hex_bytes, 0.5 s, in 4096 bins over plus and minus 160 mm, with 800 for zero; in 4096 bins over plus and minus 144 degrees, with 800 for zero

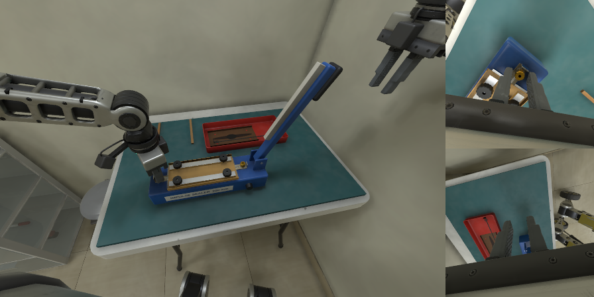R 358 175 361, 0 100 0, 19 0 -98, 24. L -184 392 269, -5 100 -1, -60 -2 80, 25. Base. Head 9 47. Camera 499, 0 73 68, 100 0 0

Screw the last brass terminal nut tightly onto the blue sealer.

800800800800800800C8A8028048048038025A4C63800800800800800
